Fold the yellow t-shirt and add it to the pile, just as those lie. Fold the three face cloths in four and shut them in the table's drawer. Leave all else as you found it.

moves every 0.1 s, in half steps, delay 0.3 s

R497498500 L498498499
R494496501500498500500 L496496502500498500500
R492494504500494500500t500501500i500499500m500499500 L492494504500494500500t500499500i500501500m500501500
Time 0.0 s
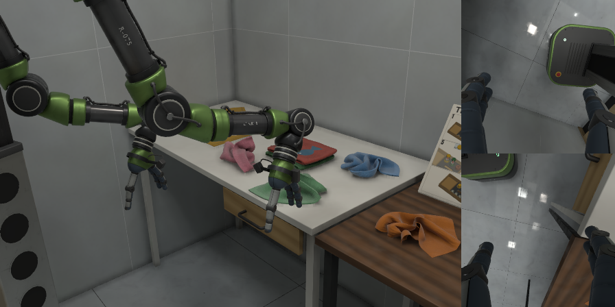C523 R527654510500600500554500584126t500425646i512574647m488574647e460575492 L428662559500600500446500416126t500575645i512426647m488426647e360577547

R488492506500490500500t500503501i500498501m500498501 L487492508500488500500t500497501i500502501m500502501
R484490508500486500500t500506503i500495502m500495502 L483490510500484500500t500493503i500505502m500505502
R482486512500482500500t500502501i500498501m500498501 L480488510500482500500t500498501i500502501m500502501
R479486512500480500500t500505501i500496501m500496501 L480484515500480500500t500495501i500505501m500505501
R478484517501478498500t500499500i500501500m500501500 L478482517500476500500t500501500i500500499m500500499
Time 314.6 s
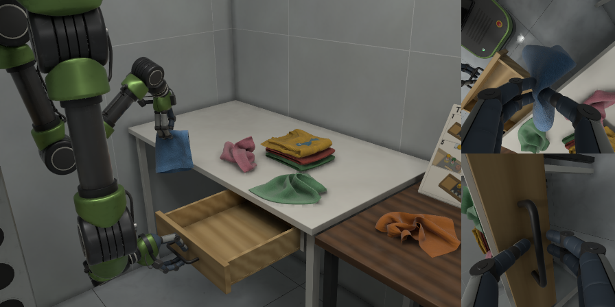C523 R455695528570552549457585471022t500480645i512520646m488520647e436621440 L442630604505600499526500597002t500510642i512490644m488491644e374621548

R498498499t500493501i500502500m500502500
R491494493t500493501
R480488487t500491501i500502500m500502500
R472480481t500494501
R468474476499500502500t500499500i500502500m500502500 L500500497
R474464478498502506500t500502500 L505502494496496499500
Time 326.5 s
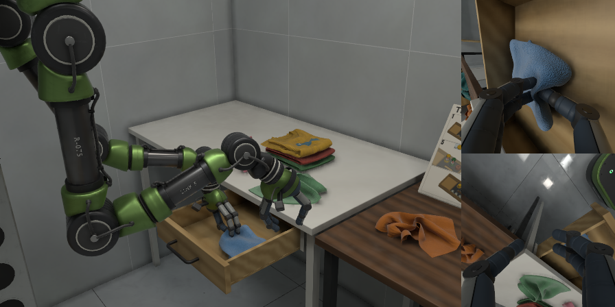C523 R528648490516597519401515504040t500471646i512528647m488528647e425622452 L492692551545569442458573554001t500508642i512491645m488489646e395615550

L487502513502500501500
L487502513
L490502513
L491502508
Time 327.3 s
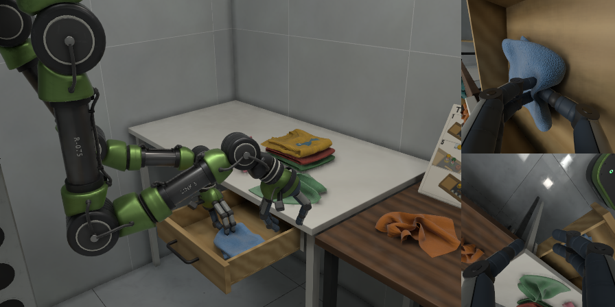C523 R528648490516597519401515504040t500471646i512528647m488528647e425622452 L488694555544570443457572555001t500508642i512491645m488489646e393616551

hold
R492502507498498499500t500499500 L499498502
R485504516497494498500t500498500i500502500m500502500 L500498503
R475508526496492495500t500498500 L502498504502498501500
R468512536496488495500t500496500i500503500m500503500 L505498504
R462518546495486494500t500497500 L505498504
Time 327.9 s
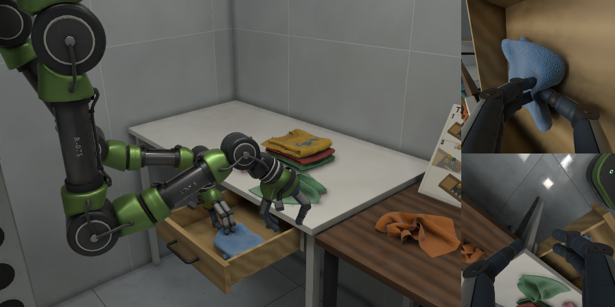C523 R528648491516597519401515503040t500471646i512528647m488528647e425622452 L488694556544570443457572555001t500508642i512491645m488489646e393616551

R456522554493484492500t500497500i500503500m500503500 L506498505503500500500
R452526559493482492500t500497500i500503500m500503500 L505498506
R452526559493482492500t500497500i500504500m500504500 L507498508502500501500
R453528557495482491500t500497500 L505500506
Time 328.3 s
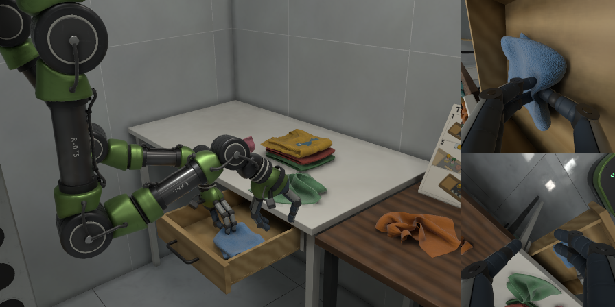C523 R522651498518597517402519495046t500467646i512531647m488531647e421622449 L489694556544570444456571555001t500508642i512491645m488489646e394616552

R453530557496482492500t500497500i500503500m500503500 L507498508502500501500
R453530557496482492500 L507498508
R454532556498484493500i500502500m500502500 L507498508502500501500
R459534557498486493500 L505500506502500501500
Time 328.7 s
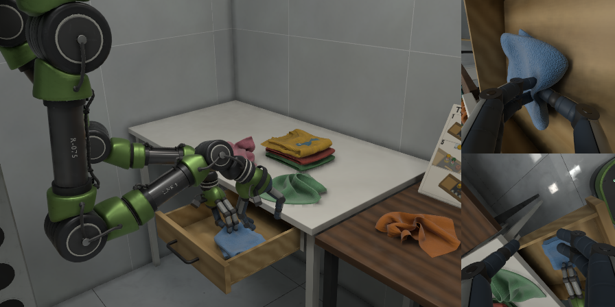C523 R515655507521597515404523485052t500465646i512534647m488534647e418621445 L491694558543571445456570556001t500508642i512491645m488489646e396615552

R462536559499486494500t500499500i500502500 L506498505502500501500
R464538560500486493500i500501500m500501500 L506498505502500501500
R465538559500484493500t500498500i500501500m500501500 L508498506
R470536552499486494500t500499500 L505498506502498501500
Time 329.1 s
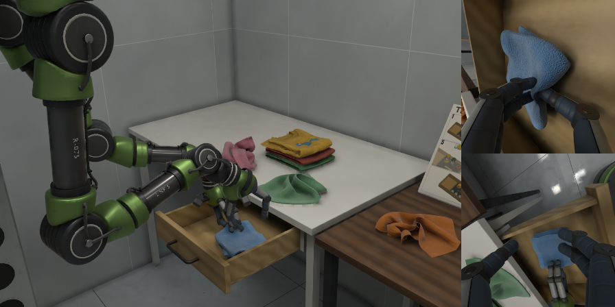C523 R506662519524596515408527474056t500463646i512536647m488536647e419621442 L492694559543572445456569557001t500508642i512491645m488489646e398614553

R475530546499488494500m500501500 L504498505
R480524535500492497500 L502498504502500501500
R485518526500494497500
R491510515
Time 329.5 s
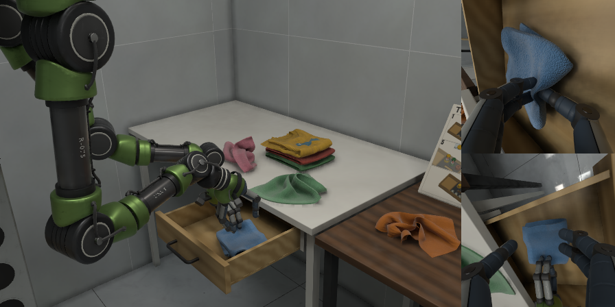C523 R501669530527595517411531465058t500461646i512537647m488537647e422621442 L494694560542573446455569557001t500508642i512491645m488489646e400613554

L500500500
hold
hold
hold
